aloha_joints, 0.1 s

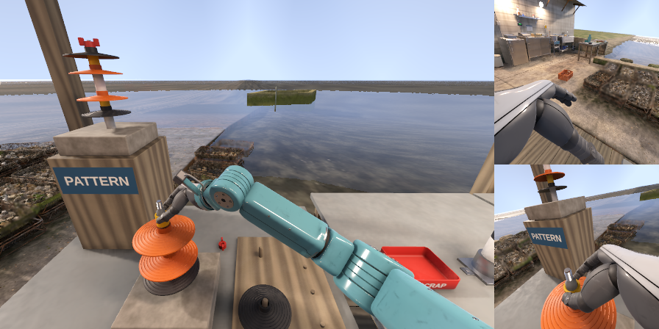R joints 74 14 -52 86 44 -59 80, 641 58 298, 7 77 -63, 100 -8 0, 15, tips 15 26 124, 15 67 125, 6 44 71. L joints 8 139 20 138 -87 102 12, 380 423 416, 59 39 -70, 55 -83 0, 96, tips 15 12 123, 21 -106 124, 4 -106 125. Torso joints 246. Base. Head -16 23. Camera 183 -25 604, 89 -25 -39, -27 -96 0
[0.137, 2.424, 0.357, 2.405, -1.512, 1.785, 0.211, 1.00, 0.015, 0.012, 0.123, 0.021, -0.106, 0.124, 0.004, -0.106, 0.125, 1.300, 0.243, -0.899, 1.506, 0.769, -1.026, 1.391, 0.15, 0.015, 0.026, 0.124, 0.015, 0.067, 0.125, 0.006, 0.044, 0.071, 0.246, 0.000, 0.000, 0.000, -0.278, 0.399]

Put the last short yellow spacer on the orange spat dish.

[0.137, 2.424, 0.358, 2.405, -1.511, 1.785, 0.211, 1.00, 0.015, 0.012, 0.123, 0.021, -0.106, 0.124, 0.004, -0.106, 0.125, 1.293, 0.247, -0.901, 1.509, 0.766, -1.020, 1.391, 0.11, 0.015, 0.028, 0.124, 0.016, 0.064, 0.124, 0.006, 0.044, 0.071, 0.246, 0.000, 0.000, 0.000, -0.276, 0.400]
